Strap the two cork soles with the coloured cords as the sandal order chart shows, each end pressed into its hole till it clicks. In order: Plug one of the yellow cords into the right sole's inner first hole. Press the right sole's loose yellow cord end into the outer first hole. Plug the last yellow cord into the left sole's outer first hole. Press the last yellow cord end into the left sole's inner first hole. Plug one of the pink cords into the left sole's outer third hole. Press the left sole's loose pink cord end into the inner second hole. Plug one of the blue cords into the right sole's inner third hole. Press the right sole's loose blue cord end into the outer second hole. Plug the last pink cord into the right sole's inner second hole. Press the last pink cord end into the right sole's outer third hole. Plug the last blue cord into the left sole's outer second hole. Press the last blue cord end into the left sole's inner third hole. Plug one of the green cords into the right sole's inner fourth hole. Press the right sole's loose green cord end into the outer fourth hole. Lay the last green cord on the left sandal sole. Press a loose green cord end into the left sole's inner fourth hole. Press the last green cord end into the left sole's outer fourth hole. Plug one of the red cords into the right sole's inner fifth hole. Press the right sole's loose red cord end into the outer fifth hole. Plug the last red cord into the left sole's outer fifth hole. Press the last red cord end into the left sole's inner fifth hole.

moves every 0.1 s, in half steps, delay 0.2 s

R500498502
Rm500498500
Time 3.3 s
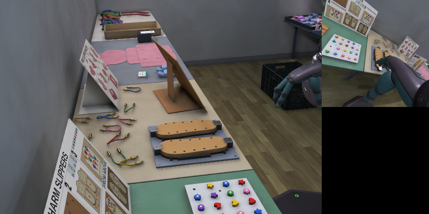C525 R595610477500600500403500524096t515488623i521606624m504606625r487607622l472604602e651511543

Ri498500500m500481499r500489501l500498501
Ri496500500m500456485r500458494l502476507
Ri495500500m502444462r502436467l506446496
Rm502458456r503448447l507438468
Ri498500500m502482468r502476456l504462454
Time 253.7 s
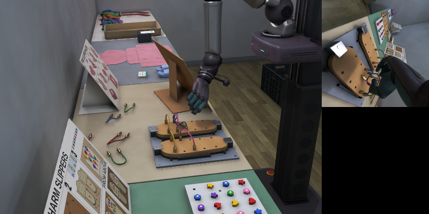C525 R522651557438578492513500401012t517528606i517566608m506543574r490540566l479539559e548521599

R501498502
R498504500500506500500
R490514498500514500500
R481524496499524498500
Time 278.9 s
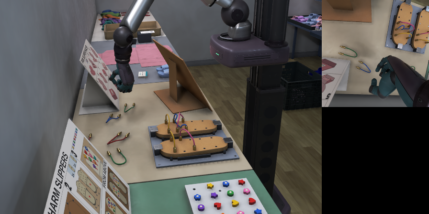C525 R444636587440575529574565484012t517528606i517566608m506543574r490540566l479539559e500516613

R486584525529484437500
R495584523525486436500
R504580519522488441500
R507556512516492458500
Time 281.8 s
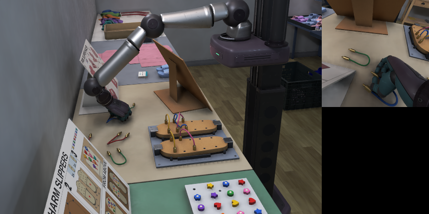C525 R443675601484589543599516503002t517534607i519560607m506543574r490540566l479539559e487573603

Rt501507495i501493496m500500497r500500497l500500498
Rt502513492i502488493
Rt501514492i502487493m500500497r500500497l501500497
Rt502514492i503486493m500500497r500500497
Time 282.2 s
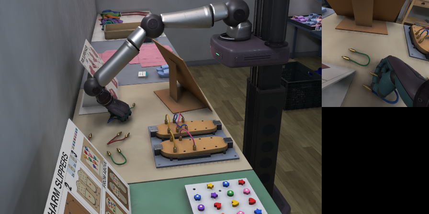C525 R443675601484589543599516503000t518536605i519558606m506543574r490540566l479539559e487573603

Rt502515492m500500497r500500497l501501498
Rt502515491i501485492m501500497r500500497l501501498
Ri503486492m500500497r500500497l500500498
Rm500500497l500500498
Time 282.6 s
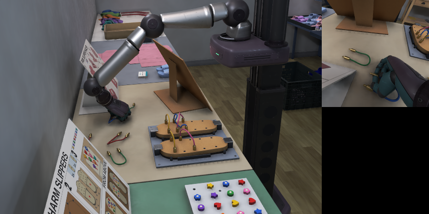C525 R443675601484589543599517503000t518536606i518558607m506543569r490540562l479540555e487573603

Rm500500497r500501497l500500498
R502502500
R502498500m500501498r500501498l500501498
R502488500
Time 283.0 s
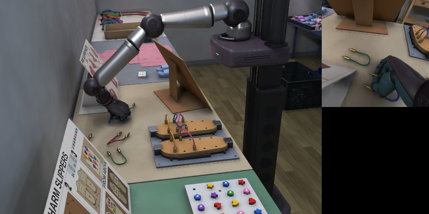C525 R443675601484589543599517503000t518536606i519557607m506543566r490540559l479540553e487573603

R504474501m500501498r500501499
R506450499497504503500t502513492i503487492r500501499l500501499
R512422494490510508500t501509495i502491495
R523398481482520514500t501506497i502494497m500501499r499501499
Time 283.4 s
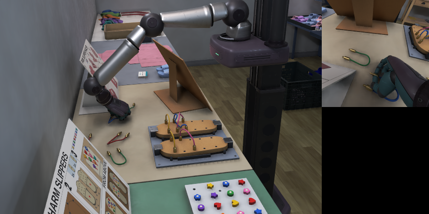C525 R443673601483589543598517503000t518536606i518558607m506545563r490541557l478541551e486568604

R538382461473528518500t501507496i502493496
R552382442468534521500t501509496i501491495r500501499e527352572
R563390424466538523500t501510495i501489494
R572402410464540524500t502512494i502488493m500500501r500501500
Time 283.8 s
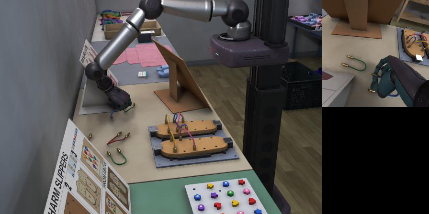C525 R446659597481591537597524492000t518536606i520558608m506545562r490542556l478542551e487551610

R577414399462542524500t502514492i503487492
R582428392462546524500t502515490i501485490
R585438388462548524500t503516490i498486490
R590448387462550524500t503517489i503484490
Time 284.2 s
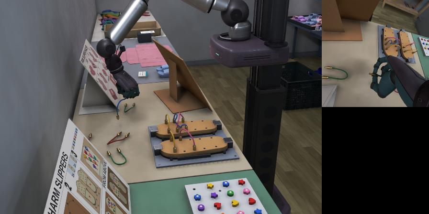C525 R456642583474594524588533466000t517536606i523557608m506546563r490543556l478542550e494528620

R592456386462550524500
R592466388464550522500
R590474394466550521500
R587482399468550521500
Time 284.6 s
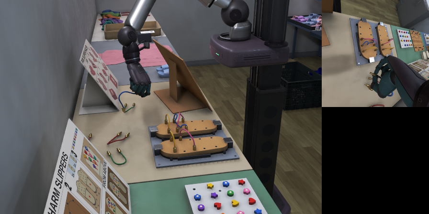C525 R472632561464593511566534433000t517536606i519557607m506546563r490543556l478542550e505510622

R586488405470548522500
R584496411472546522500
R583500417477544521500
R581504424479544520500e580474342
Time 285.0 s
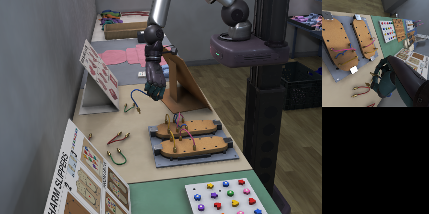C525 R486630544456589507540527412000t517536606i519557608m506546563r490543556l478542550e514501606

R578506428479544520500
R579512434481544522500
R580520438482542523500
R587530442482544523500
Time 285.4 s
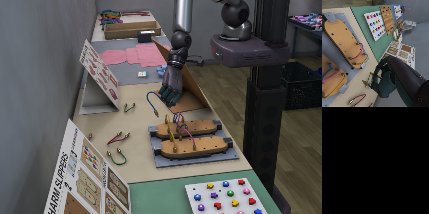C525 R498630532449586508516519403000t517536606i519557608m506546563r490543556l478542550e524497587

R597542446484544525500
R601552454484544523500
R602562466487538522500
R582554482490530518500
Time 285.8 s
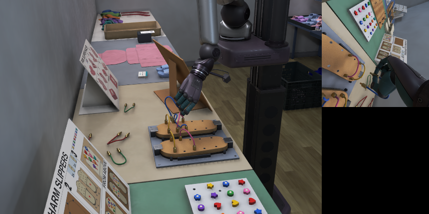C525 R512634521442580513489509401000t517536606i519557608m506546563r490543556l478542550e536503563

R551536493
hold
hold
Rt503514492i502488493m500500499
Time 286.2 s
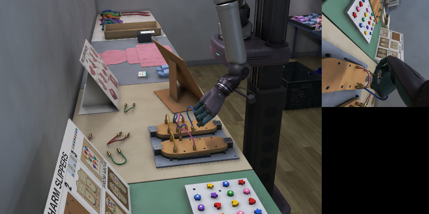C525 R526643517436574520470500405000t517536606i519557608m506546563r490543556l478542550e546518544

Rt502509496i500492496r500500499
Ri501493496
hold
hold
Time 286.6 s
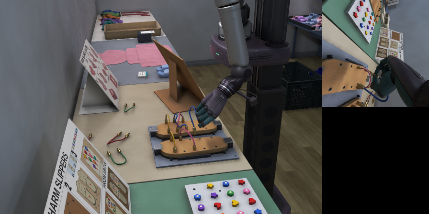C525 R526644517436574520470500405001t518536607i518557608m506546562r490543556l478542550e546518544

R502498500
hold
hold
hold
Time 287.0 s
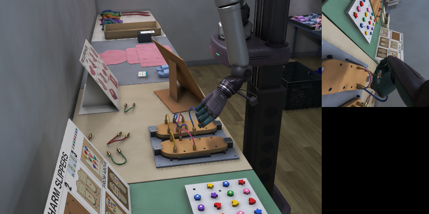C525 R526644517436574520470500405000t518536607i518557608m506546562r490543555l478542550e546518544

R484500498
R468500495
R448500492
R438502492
R432514493e459514509
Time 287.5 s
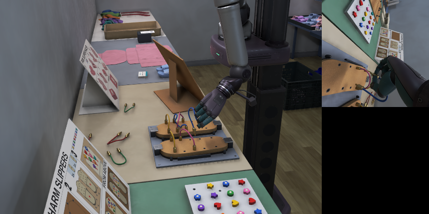C525 R524644516436574520470500405000t518536607i518557608m506546562r490543555l478542550e545518544

R432532493
R442552493
R456568494
R482572500t502509495i502492495m500500501
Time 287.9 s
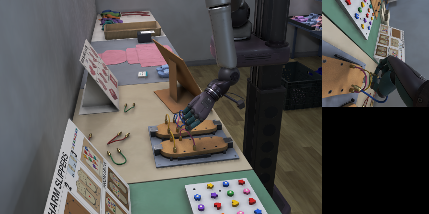C525 R512647514436574520470500405000t518536607i518557608m506546562r490543555l478542550e538522545

R503568503t502508496i502492496
R513546505t501509495i502491495
R509524504t501508496i501492496
hold
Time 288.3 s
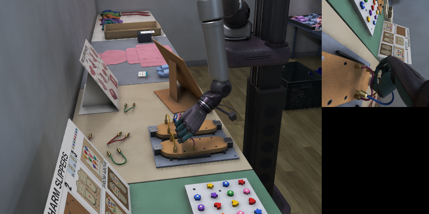C525 R508658513436574521469500405000t518536607i519557608m506546563r490543555l478542550e535530542

hold
R501500502
hold
hold
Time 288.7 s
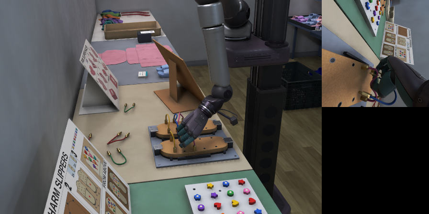C525 R509661514436574520470500405000t518536607i519558608m506546563r490543555l478542550e535534540

hold
hold
R503498503
hold
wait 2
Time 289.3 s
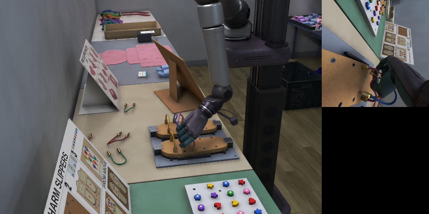C525 R509661514436574520470500405000t517536607i519558608m506546563r490543555l478542550e535534540

R503500497505500515500
R504502491510500529500
R509504486515500540500
R509502486516500545500t501510494i501490494
R509504486516500547500t502512493i502489493
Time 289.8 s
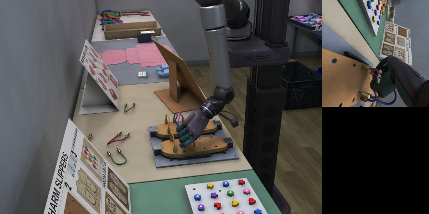C525 R509661513430567523470500405000t517536607i519557608m506546563r490543555l478542550e541538536

R509506488514500544500t502514492i503487492
R508508492509500531500t502515491i503486491
R505508495t503517490i503484489
R502508499503500507500
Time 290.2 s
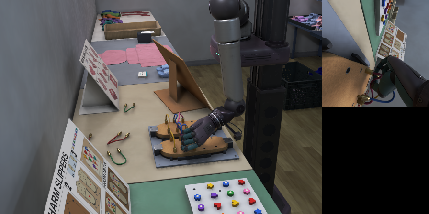C525 R510661511415545528469501405000t517536606i518557608m506546563r490543555l478542550e551548530

R502506499
R504506501
R504504501
R504502501
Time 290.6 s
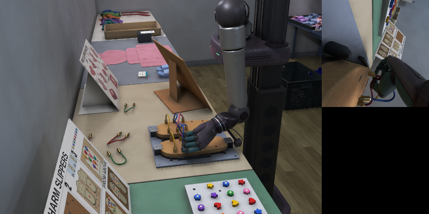C525 R510662510413540528470501405000t517536606i518557608m506546563r490543555l478542550e553551529

R506502501
R506502501
R508504500
hold
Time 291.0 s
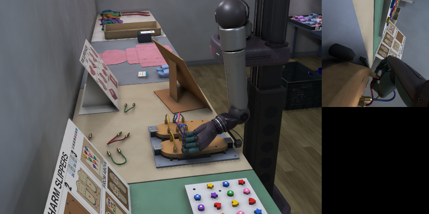C525 R510663510413540528470501405000t517536606i518557608m506546563r490543555l478542550e553551529

R508504500
R505506503
R503506505
R503508505
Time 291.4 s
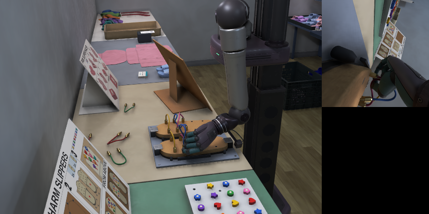C525 R511663510413540528470501405000t516537606i518557608m506546563r490543555l478542550e553552529

R505506505
R507506504
hold
hold
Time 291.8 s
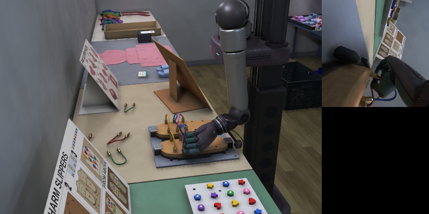C525 R510663510413540528470501405000t517537606i518558609m506546563r490543555l478542550e553552529

hold
R505504503t503514492i503486491
R503502503t503512493i503488492
R506502501t502510495i502489494
